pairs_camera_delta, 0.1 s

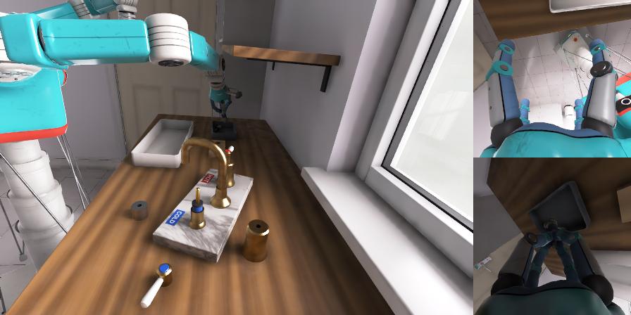R -58 -203 965, 10 55 83, -95 31 -8, 2, tips 0 -5 122, 7 0 123, 0 10 123, -7 0 123. L -430 -408 933, -9 90 44, 67 38 -64, 126, tips 0 73 123, 73 0 123, 0 -73 123, -73 0 123. Base. Camera 379, 9 -89 -44

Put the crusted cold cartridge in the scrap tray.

R: position x=+16 y=-12 z=+41 rotation rx=+1.5 ry=-0.7 rz=-2.9 grip=-2 thumb thumb_x=+0 thumb_y=+13 thumb_z=-9 index index_x=-23 index_y=+4 index_z=-16 middle middle_x=+0 middle_y=-26 middle_z=-19 ring ring_x=+23 ring_y=+4 ring_z=-16 | L: position x=+0 y=+0 z=+0 | base forward=+0 left=+0 turn_left=+0.0
